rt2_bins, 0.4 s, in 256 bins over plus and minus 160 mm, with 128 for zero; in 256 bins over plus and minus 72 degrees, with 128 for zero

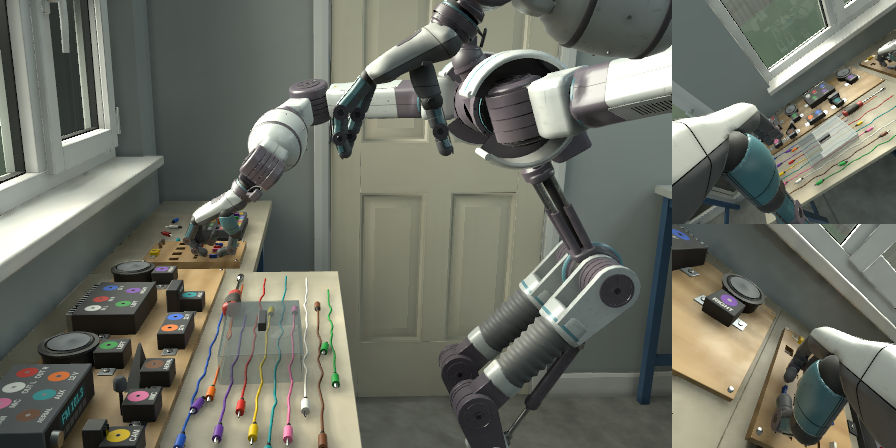R 745 11 23, 5 -9 -99, 100 -3 5, 9, tips 24 37 134, 26 79 135, 9 55 93. L 362 582 369, 0 0 -100, -100 0 0, 119, tips 22 14 152, 30 -130 154, 6 -130 154. Base. Camera 445 1503 487, 0 -97 -25, -100 0 0

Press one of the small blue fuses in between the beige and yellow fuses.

0 128 127 129 128 128 128 249 128 128 128 129 122 128 128 128 128 128 128 128 128 128 128 0 128 128 128 128 128 128 128 128 128 128 128 128
